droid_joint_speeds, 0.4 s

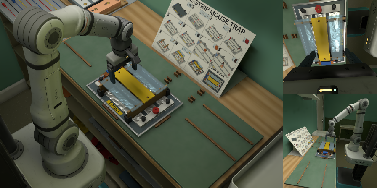R joints -15 1 129 0 49 104, 404 94 172, 1 0 -100, -100 -2 -1, 94. Torso joints 486. Base. Camera -121 -663 1181, 39 49 -78, 77 -63 -1

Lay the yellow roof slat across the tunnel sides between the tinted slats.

[-0.05, -0.32, 0.00, 0.00, 0.32, 0.05, 0.09, 0.000, 0.000, 0.000, 0.000]
